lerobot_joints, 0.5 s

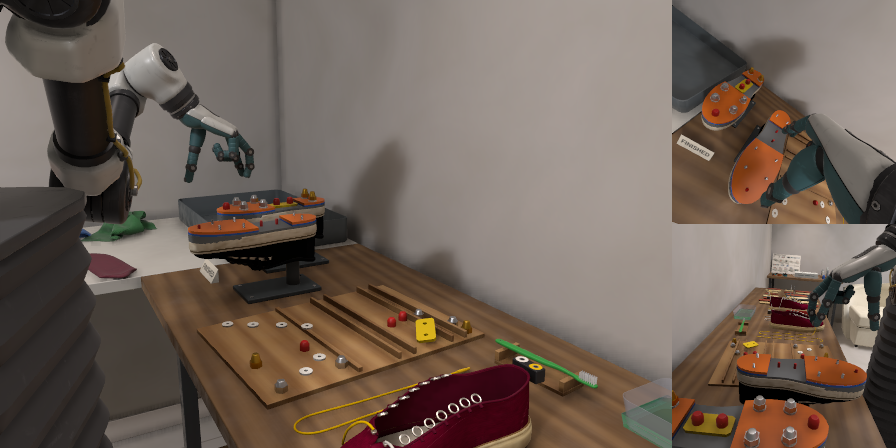R joints 38 -11 82 -45 -100 57, 562 -249 260, 6 -1 -100, 38 -92 3, 96, tips 15 -10 124, 23 99 126, 6 103 125, -10 40 68, -21 39 61. Torso joints 419. Base. Camera -530 -368 418, 97 -10 -24, -10 -99 -1
{"j1.pos": 38.3, "j2.pos": -11.0, "j3.pos": 82.2, "j4.pos": -45.3, "j5.pos": -99.6, "j6.pos": 57.4, "grip.pos": 100, "thumb_x.pos": 15.1, "thumb_y.pos": -9.6, "thumb_z.pos": 123.8, "index_x.pos": 23.2, "index_y.pos": 99.3, "index_z.pos": 126.3, "middle_x.pos": 6.3, "middle_y.pos": 102.7, "middle_z.pos": 125.5, "ring_x.pos": -10.1, "ring_y.pos": 40.0, "ring_z.pos": 68.5, "little_x.pos": -21.2, "little_y.pos": 39.1, "little_z.pos": 61.0, "t1.pos": 419.3, "forward.pos": 0.0, "left.pos": 0.0, "turn_left.pos": 0.0}

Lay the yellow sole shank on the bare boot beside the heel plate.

{"j1.pos": 37.1, "j2.pos": -5.7, "j3.pos": 89.4, "j4.pos": -43.7, "j5.pos": -105.6, "j6.pos": 55.9, "grip.pos": 57, "thumb_x.pos": 15.1, "thumb_y.pos": 13.8, "thumb_z.pos": 124.6, "index_x.pos": 23.3, "index_y.pos": 82.2, "index_z.pos": 125.8, "middle_x.pos": 6.3, "middle_y.pos": 78.8, "middle_z.pos": 125.5, "ring_x.pos": -10.3, "ring_y.pos": 40.4, "ring_z.pos": 66.4, "little_x.pos": -21.1, "little_y.pos": 39.3, "little_z.pos": 59.2, "t1.pos": 419.3, "forward.pos": -0.1, "left.pos": -0.1, "turn_left.pos": 0.0}
